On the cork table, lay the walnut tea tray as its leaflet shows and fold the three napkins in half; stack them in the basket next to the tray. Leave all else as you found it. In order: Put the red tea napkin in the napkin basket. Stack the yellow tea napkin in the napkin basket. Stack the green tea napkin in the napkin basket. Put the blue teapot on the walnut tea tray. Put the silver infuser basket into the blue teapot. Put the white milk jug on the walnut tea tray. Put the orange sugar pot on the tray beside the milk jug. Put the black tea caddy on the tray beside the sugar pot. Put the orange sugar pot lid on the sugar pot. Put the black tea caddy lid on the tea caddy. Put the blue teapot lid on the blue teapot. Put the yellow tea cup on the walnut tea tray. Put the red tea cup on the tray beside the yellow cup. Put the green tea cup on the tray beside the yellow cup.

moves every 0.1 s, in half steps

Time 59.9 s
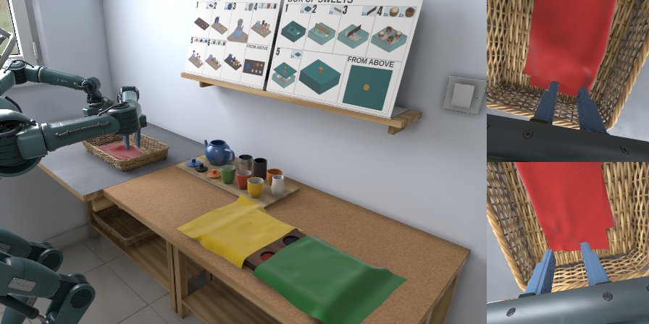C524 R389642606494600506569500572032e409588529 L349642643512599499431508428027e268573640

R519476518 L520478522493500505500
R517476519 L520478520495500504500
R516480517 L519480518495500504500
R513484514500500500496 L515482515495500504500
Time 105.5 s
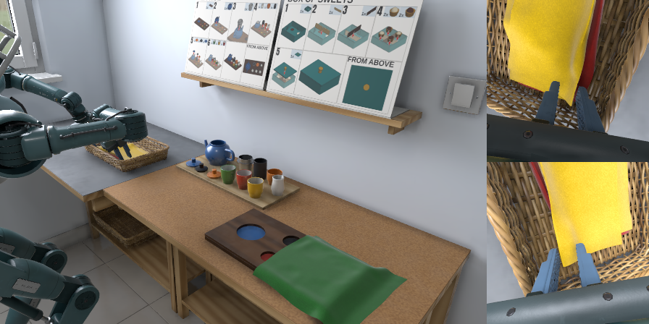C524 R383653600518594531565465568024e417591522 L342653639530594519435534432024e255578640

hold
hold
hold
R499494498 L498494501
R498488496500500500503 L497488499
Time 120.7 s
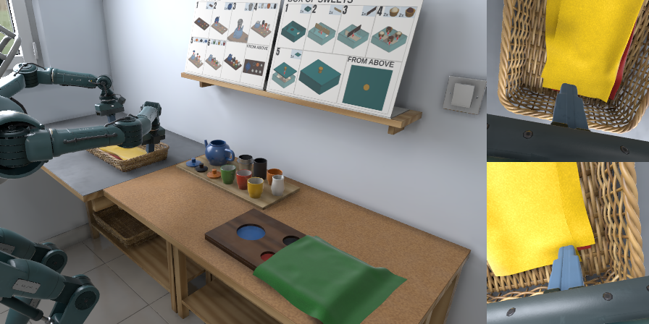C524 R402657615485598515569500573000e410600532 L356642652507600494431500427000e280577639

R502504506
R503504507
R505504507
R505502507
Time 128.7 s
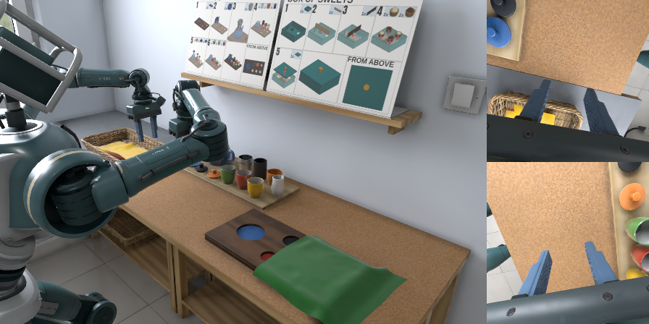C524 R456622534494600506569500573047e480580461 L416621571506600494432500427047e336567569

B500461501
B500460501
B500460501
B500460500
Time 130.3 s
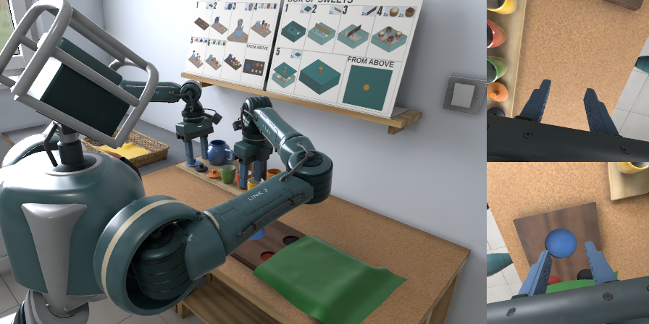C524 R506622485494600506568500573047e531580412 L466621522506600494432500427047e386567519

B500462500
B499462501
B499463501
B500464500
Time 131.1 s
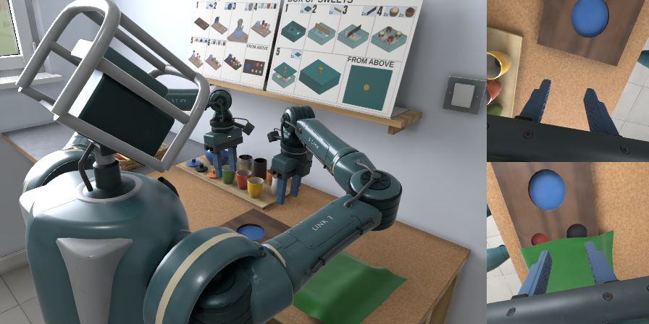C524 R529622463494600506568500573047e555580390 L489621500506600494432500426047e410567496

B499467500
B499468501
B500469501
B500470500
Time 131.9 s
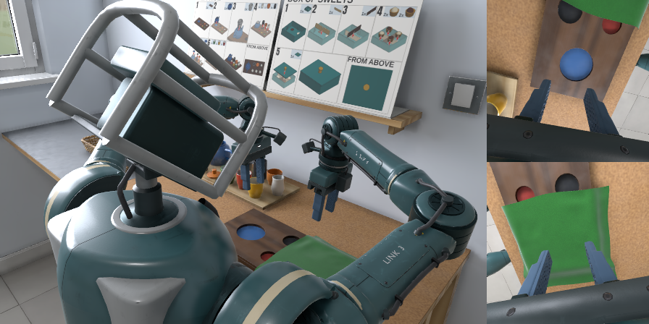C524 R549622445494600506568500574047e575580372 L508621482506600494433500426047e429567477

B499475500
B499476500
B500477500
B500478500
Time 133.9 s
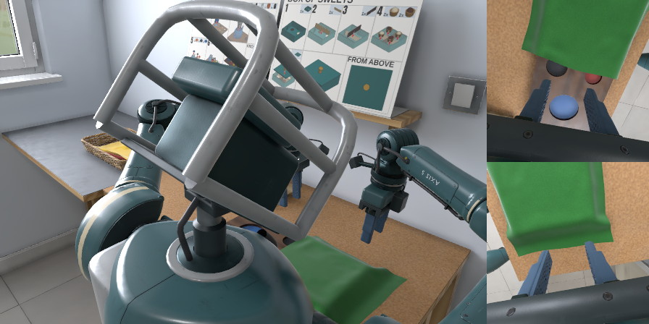C524 R570622424494600506568500574047e597580350 L530621461506600494433500426047e452567456

hold
hold
R501506497 L501506497
R501516493 L504514494
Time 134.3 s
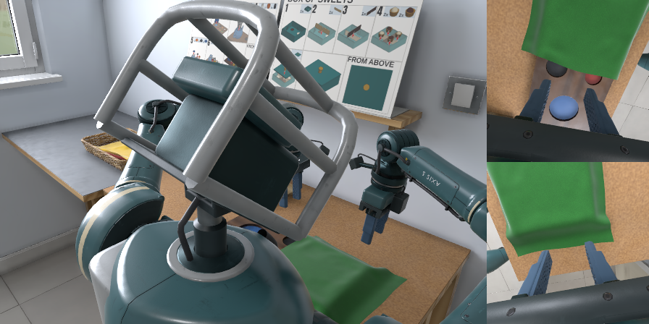C524 R571622424494600506568500574047e598580350 L530622461506600494433500426047e452567456

R502526488 L506522489
R502534484500502500500 L507528486500502500500
R503540481 L509534481
R504544479 L511540480
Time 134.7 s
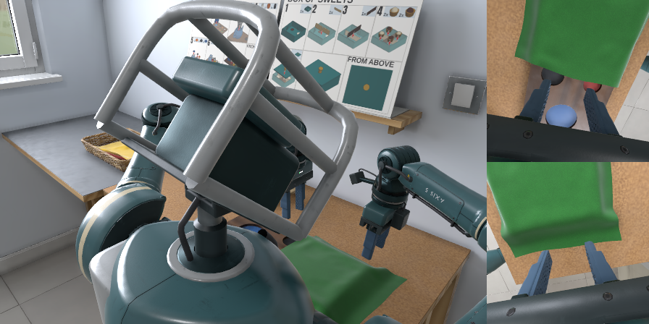C524 R571631420494600506568500573047e601584347 L532629457506600494432500427047e454569456

R504546479 L509542481
R502548480500502500500 L509542481500502500500
R502548484 L510542483
R503550488 L507542486
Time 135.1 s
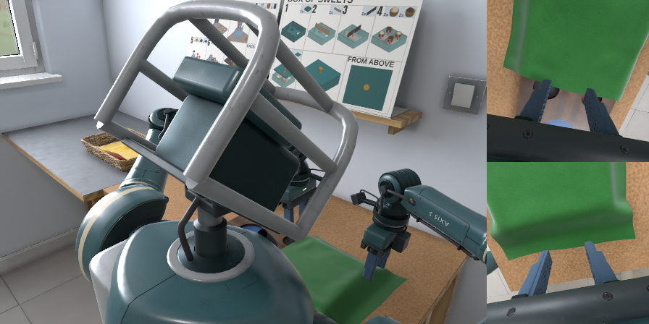C524 R572640416494600506569500573047e604589343 L534637453506600494431500427047e456572457

R501550493 L505544491
R500550496 L503546497e508514503
R500546500 L502542499e505510502
R500540500 L502536499
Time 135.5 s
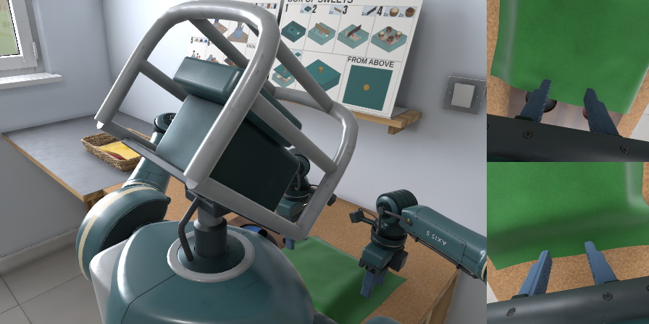C524 R572651415494600506569500573047e604594342 L534647452506600494431500427047e458575458

R500530500 L500526500
R500520500 L500518500
R500510500 L500510500
R500504500
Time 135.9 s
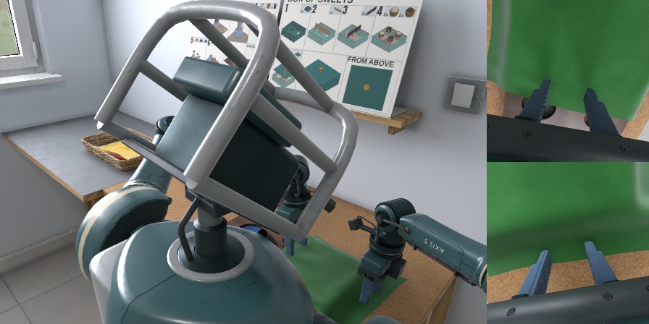C524 R572656415494600506569500573047e604597342 L535652452506600494431500428047e459577458

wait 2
R500502500 L500500500
R500504500 L500502500
R500506500 L500506500
R500506500 L500508500
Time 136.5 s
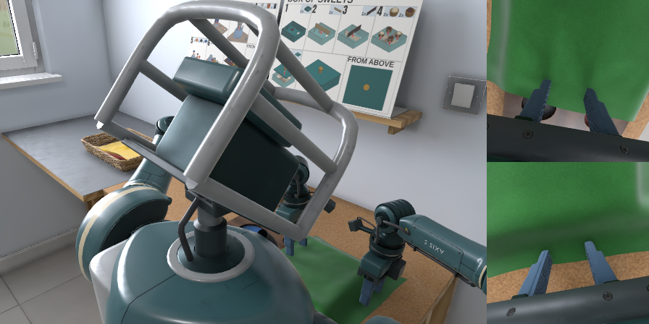C524 R572657415494600506569500573047e604597342 L535652452506600494431500428047e459577458

R500506500 L502506499
R500506500 L502504499
R501506502 L500506500
R501506502 L499506498
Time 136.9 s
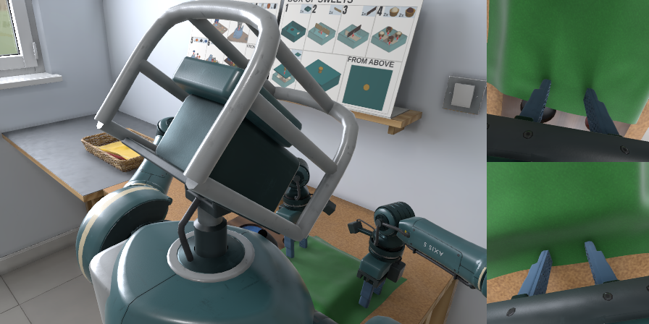C524 R572658415494600506569500573047e604598342 L535653452506600494431500428047e459578459

R498506501 L499506498
R498506501 L500506500
R500506500 L500506500499500498497
R500508500 L500508500499500498496
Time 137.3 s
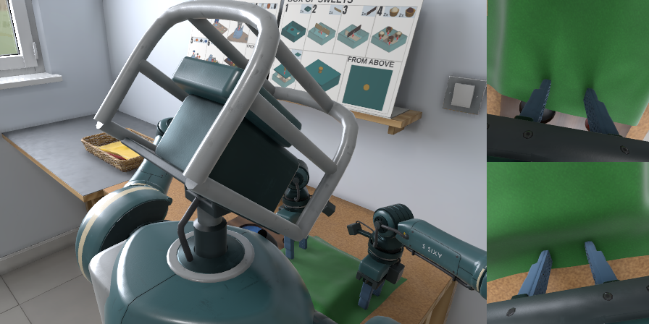C524 R572659415494600506569500573047e604598342 L535654452507600494431500427047e459578459

R500508500500500500497 L500508500500500500490
R501508502 L500506500500500500503
R501508502
hold
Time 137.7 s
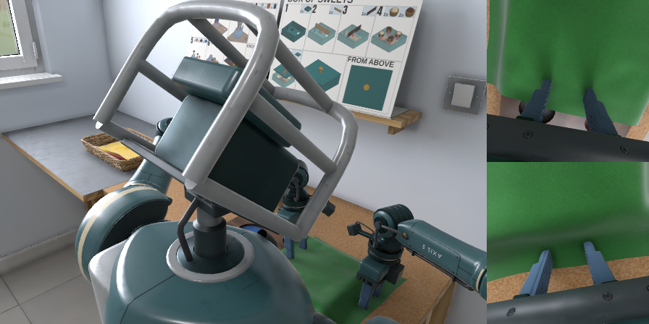C524 R571660415494600506569500573045e604599342 L535654452507600494431500428046e459578459

R501508502500500500496 L500508500500500500494
R501506502
L501506502
L501506502
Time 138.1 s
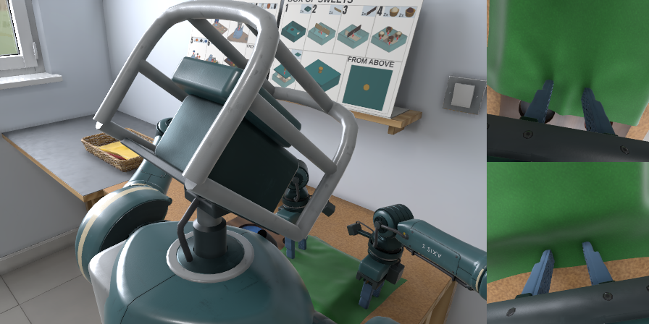C524 R571660415494600506569500573041e604599342 L535654452507600494431500428040e459578459

R500506500500500500495 L501506502500500500496
hold
R500508500
L500508500
R500506500500500500495 L500508500500500500495
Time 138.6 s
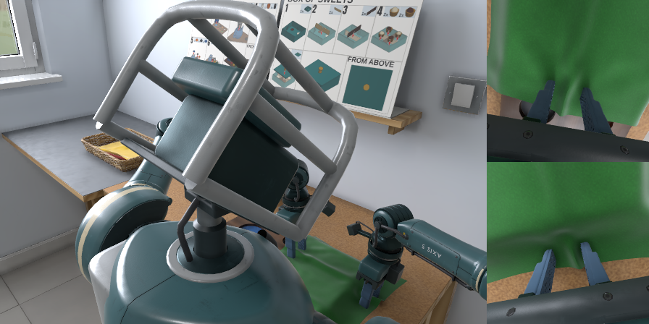C524 R571660415494600506569500573036e604599342 L535654452507600494431500428036e459578459

hold
L501506502
R500508500
R500508500500500500495 L500506500500500500495
hold
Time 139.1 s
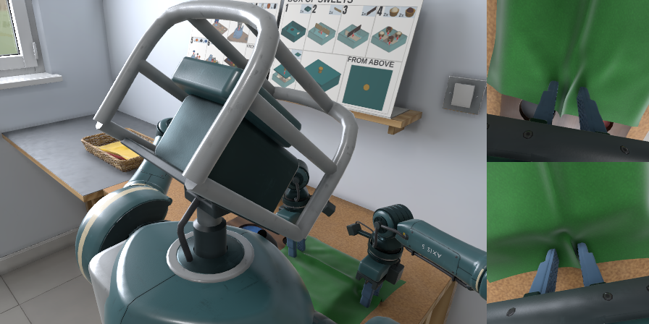C524 R571660415494600506569500573028e604599342 L535654452507600494431500427028e459578459

L500508500
hold
R501506502500500500494 L500508500498500501495
hold
hold
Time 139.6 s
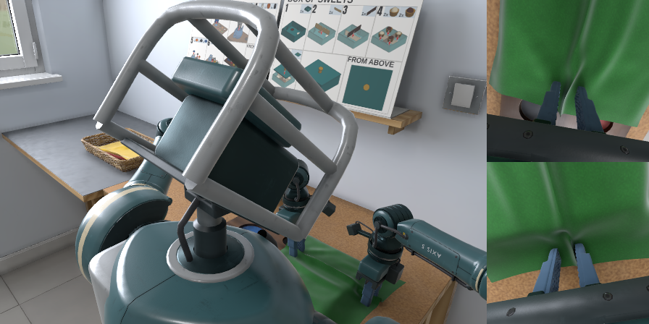C524 R571660415494600506569500573022e604599343 L535654452506600494431500427022e460578459

R500508500 L498506501
R500508500500500500496 L498506501500500500495
hold
R502506499 L500508500
hold
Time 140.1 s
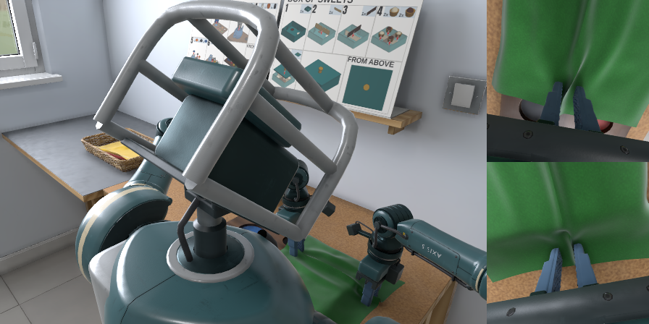C524 R571660415494600506569500573018e604599342 L535654452507600494431501427017e459578459

R500508500500500500494 L500508500498500501496
L500506500
hold
hold
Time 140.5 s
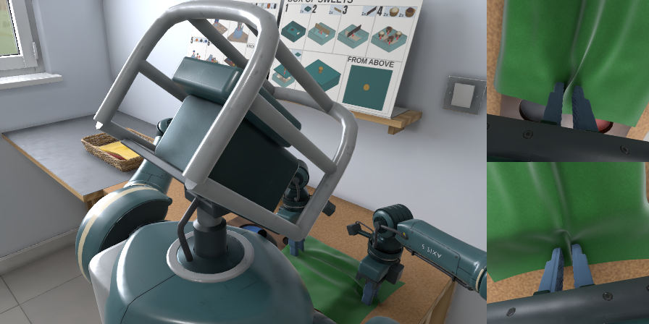C524 R571660415494600506569500573014e604599342 L535654452507600494431500427014e459579459

R502506499500500500496 L498508501500500500495
R502508499500500500504
R499508498500500500509
R499508498
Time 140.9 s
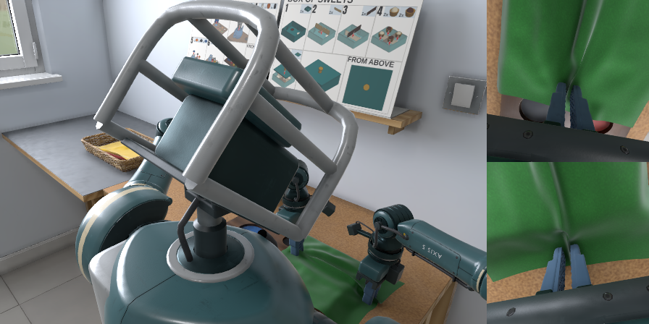C524 R572660415494600507569499573010e604599342 L535654452507600494431501428008e459578459

R499508498498500501497 L498506501501500502497
hold
L499508503498500501505
hold
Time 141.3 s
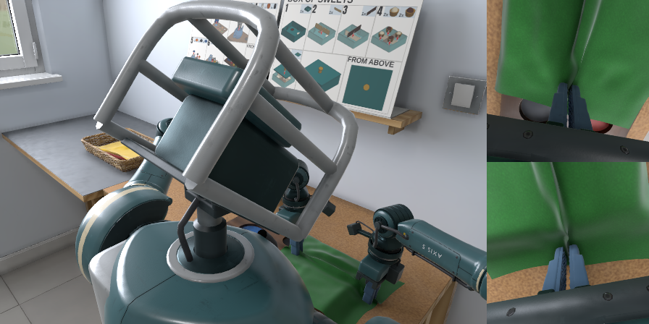C524 R572659416494600507569499572007e604599342 L535654452507600494431500428005e459579459

L498508501500500500495
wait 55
R499506498
hold
R499504498
hold
R499504498498500501490
hold
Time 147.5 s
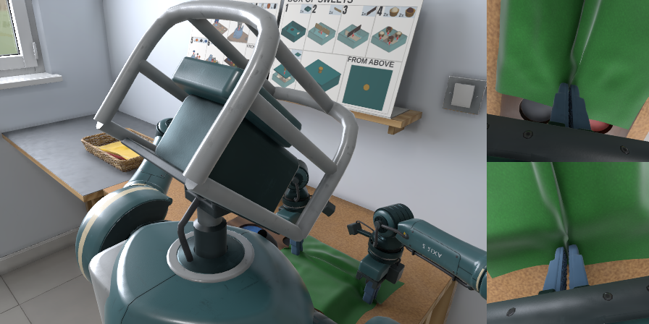C524 R572659415494600506569500572006e604599342 L535654452507600494431501428002e459579459

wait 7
R500504500
hold
hold
hold
R500498500 L498502501
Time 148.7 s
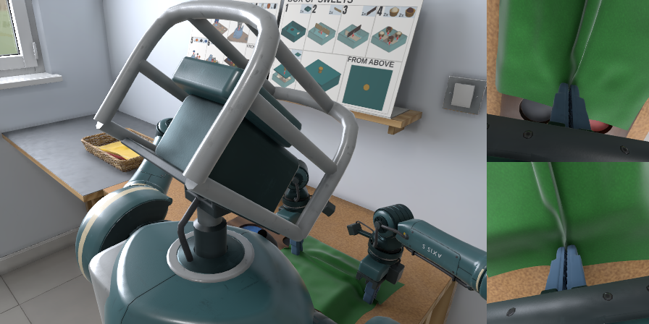C524 R572660415494600506569500573002e604599342 L535654452507600494431501428002e459578459

R500490500 L498496501
R502480499 L498484501499500503500
R502472499 L500474500
R502466499 L500468500
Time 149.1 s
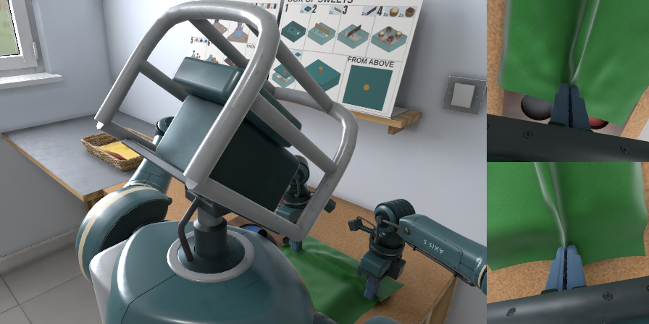C524 R572656415494600506569500573002e604597342 L535651452506600494431499428002e459577458

R500462500 L498466501
R500460500 L498464501
R500460500 L500464500
R500460500 L500464500
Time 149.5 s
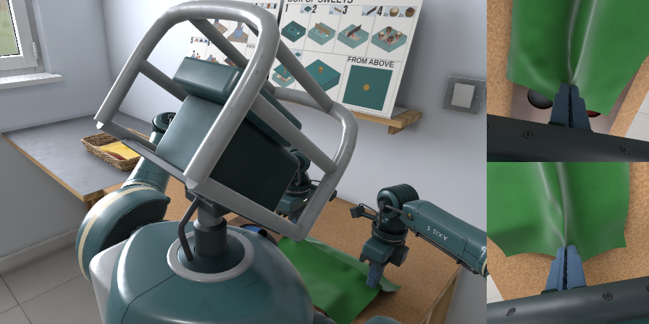C524 R572647415493600506569500572002e604593342 L535643452506600494431499428002e458574458

R500460500 L500466500
R500462500 L500464500
R502462499 L498464501
R500460500 L498464501
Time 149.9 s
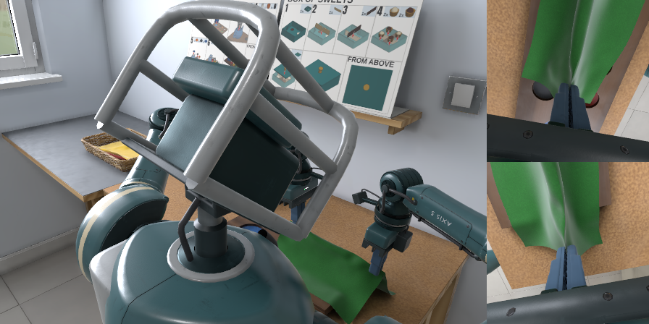C524 R572638415494600506569500572002e604588342 L534635452506600494431499427002e457572457

R500462500 L500466500e499480494
R500462500 L500466500
R500462500 L500464500
R501460502 L500464500
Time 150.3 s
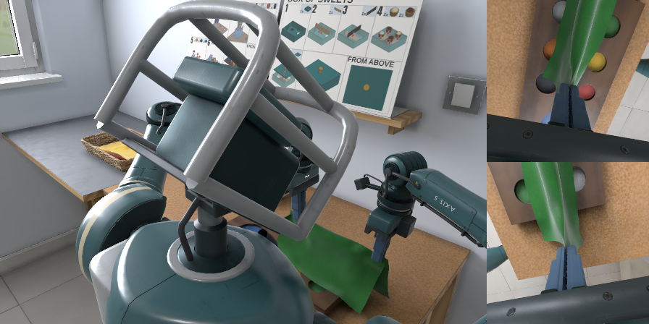C524 R572629415494600506569500572002e603584342 L534627452506600494431499427002e456568456

R500460500 L500464500
R500462500 L500466500
R500462500 L500466500
R500462500 L500464500
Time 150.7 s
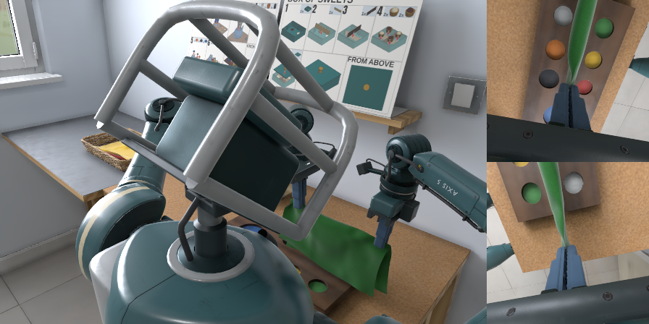C524 R572621415494600506569500572002e602580343 L534619452506600494431500427002e456565455

R500460500 L499464498
R500460500 L500464500
R500462500 L500466500
R500466500 L500470500
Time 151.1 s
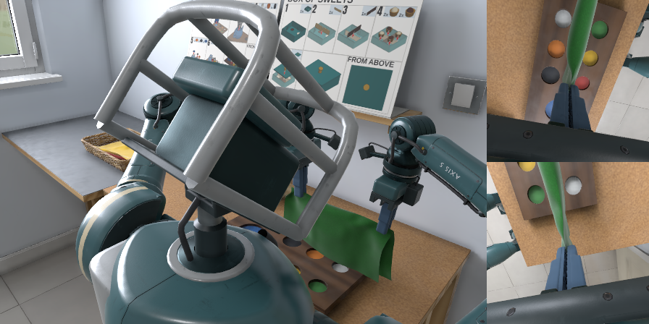C524 R572612415494600506569500572002e601576343 L534611452506600494431499427002e456562454

R500470500 L498474501
R500478500 L500478500
R500484500 L500484500
hold
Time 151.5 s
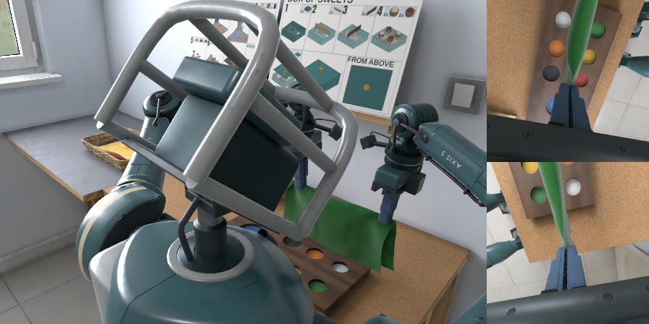C524 R572607415494600506569500572002e600573344 L534607452506600494431499427002e457561453

hold
hold
hold
hold
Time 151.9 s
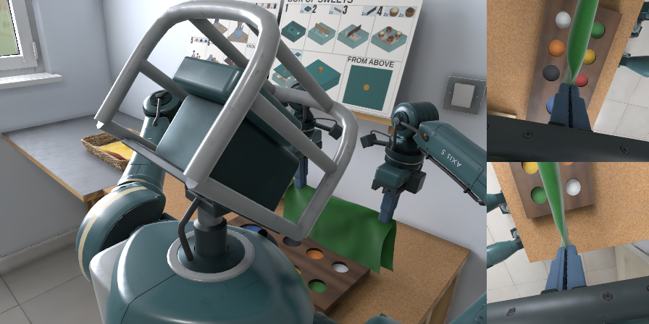C524 R572606415494600506569500572002e600573344 L534606452506600494431499427002e457561453

hold
hold
hold
hold
hold
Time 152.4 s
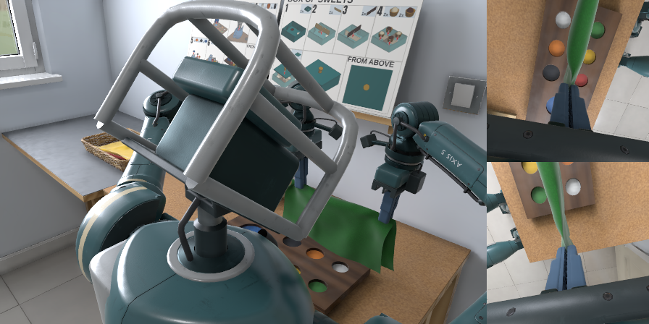C524 R572606415494600506569500572002e600573344 L534606452506600494431499427002e457561453

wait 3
B500502500
B500504500
B500505500
B500506500
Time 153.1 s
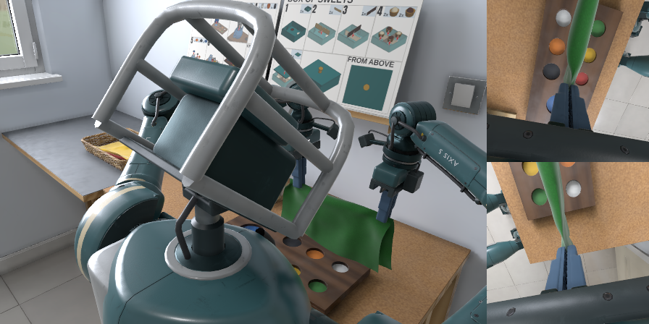C524 R571606416494600506569500572002e599573345 L534606453506600494431499427002e456561454

B500507500
B500509500
B500510500
B501511500
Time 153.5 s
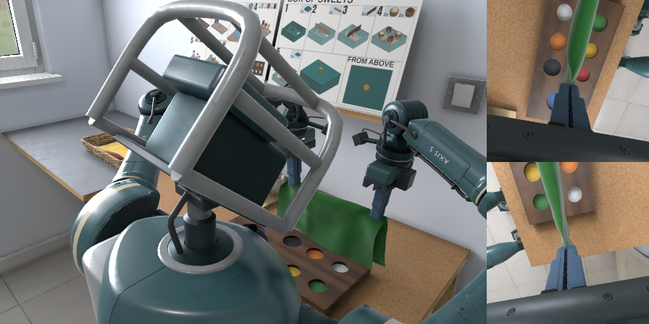C524 R568606419494600506569500572002e596573347 L531606456506600494431499427002e453561456

B501512500
B500514499
B500516499
B500517500
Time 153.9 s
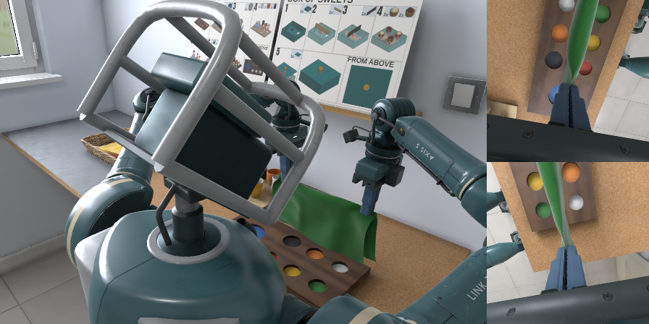C524 R564606423494600506569500572002e592573352 L526606460506600494431499427002e449561461

B500517500
B500518500
B501520500
B501522500
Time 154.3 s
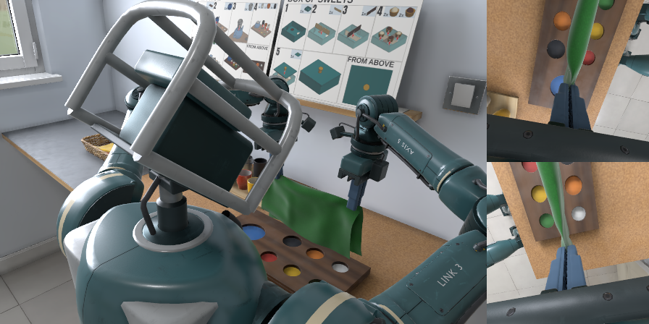C524 R558606429494600506569500572002e586573357 L521606465506600494431499427002e443561467

B500523500
B500523499
B500524499
B501526500
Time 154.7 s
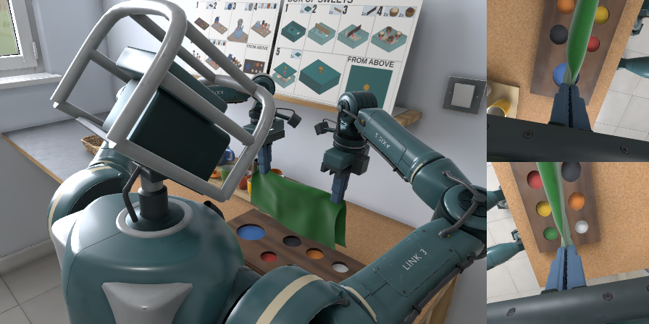C524 R551606436494600506569500572002e578573364 L513606473506600494431499427002e436561474

B501527500
B501528500
B500528500
B500529499
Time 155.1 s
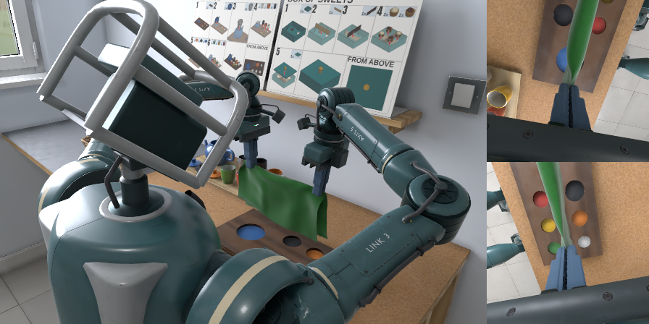C524 R542606445494600506569500572002e569573373 L504606481506600494431499427002e427561482

B500531499
B501532500
B501532500
B501533499
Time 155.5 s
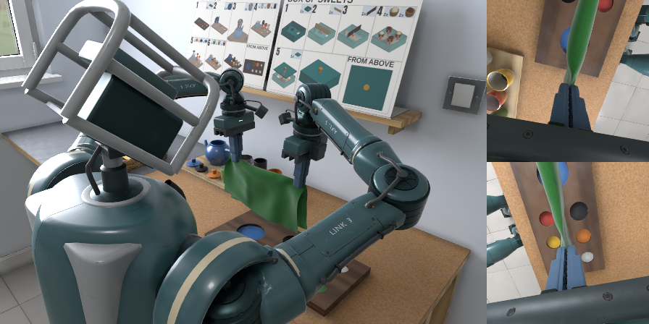C524 R532606454494600506569500572002e559573383 L494606491506600494431499428002e417561492

B500534499
B500535500
B501535500
B501535500
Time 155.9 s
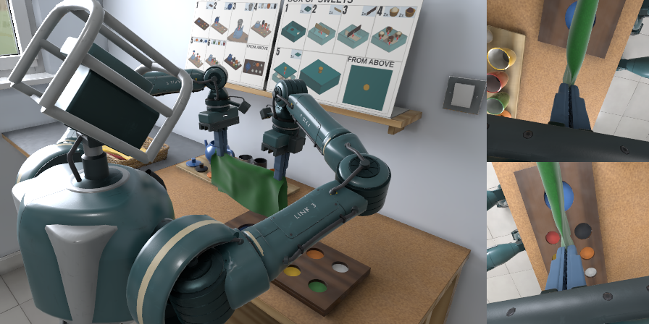C524 R521606465494600506570500572002e548573393 L483606502506600494431499428002e406561503

B501536499
B500537499
B500538500
B501538500
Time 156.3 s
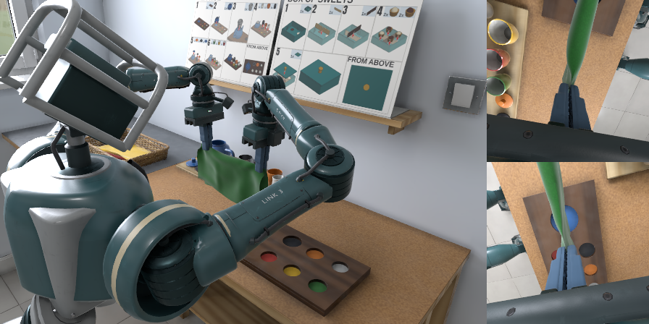C524 R511606475494600506570500572002e537573404 L474606512506600494431499428002e394561514

B501539499
B501539499
B501539500
B501540500
